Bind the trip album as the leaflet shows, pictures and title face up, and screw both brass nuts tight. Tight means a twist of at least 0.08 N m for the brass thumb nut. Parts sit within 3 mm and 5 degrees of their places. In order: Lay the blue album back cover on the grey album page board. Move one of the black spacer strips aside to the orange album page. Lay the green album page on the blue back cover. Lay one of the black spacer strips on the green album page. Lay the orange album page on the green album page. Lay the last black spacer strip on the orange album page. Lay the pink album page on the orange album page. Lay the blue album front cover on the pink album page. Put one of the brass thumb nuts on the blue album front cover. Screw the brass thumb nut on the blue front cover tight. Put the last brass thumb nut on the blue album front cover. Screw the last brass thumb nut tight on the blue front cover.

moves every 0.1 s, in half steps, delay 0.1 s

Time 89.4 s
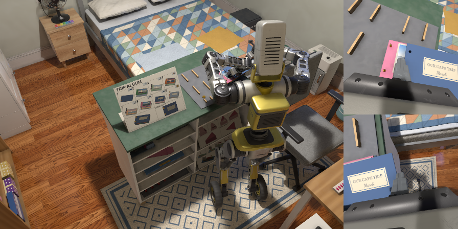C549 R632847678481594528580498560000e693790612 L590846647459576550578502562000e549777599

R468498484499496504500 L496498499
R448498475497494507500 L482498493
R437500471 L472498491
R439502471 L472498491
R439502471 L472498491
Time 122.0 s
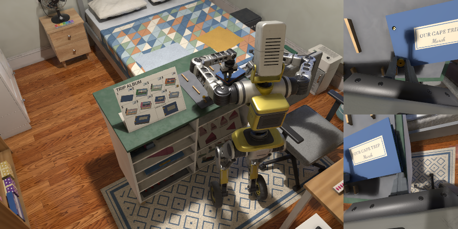C549 R626852655469594517578515561000e703795607 L587849634500600500600500507021e529784593

L500500500500610500500
L500500500500586500500
L500500500502544500500
hold
hold
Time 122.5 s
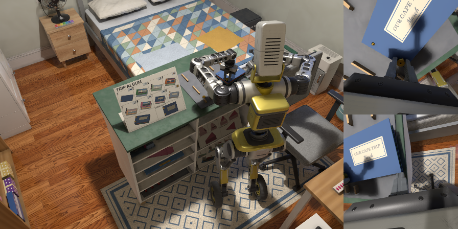C549 R626852655469594517578515561000e703795607 L587850634500600500586500449021e528784593

L500498500500500500514
L500498500500500500512
hold
hold
L500500500500492500500
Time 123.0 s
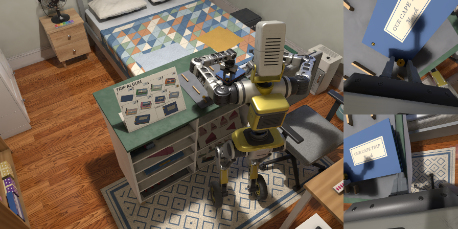C549 R626853655469594517578515561000e703795607 L587849634500600500587500450033e528784593

L500500500500454500500e500494500
L500500500500414500500
L500500500500394500500
L500502498500392500500
L500500498500390500500e500498500
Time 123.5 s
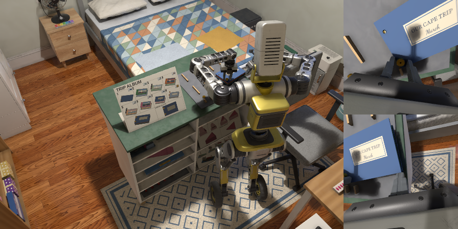C549 R626853655469594517578515561000e703795607 L587849634500600500598500519033e528784593

L500500500500390500500
L500500500500390500500
L500502500500390500500
L500500500500390500500e500496500
L500500500500390498500
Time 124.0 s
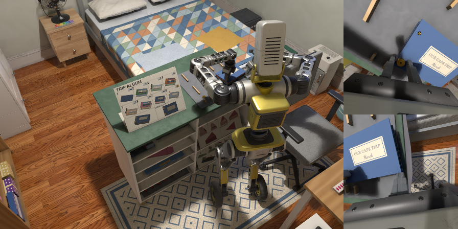C549 R626853655469594517578515561000e703794607 L587849634500600500527500596033e528784593

L500500500500390498500
L500500500498390500500
L500500500500390500500e500498500
L500500500500390500500
L500500500500390500500
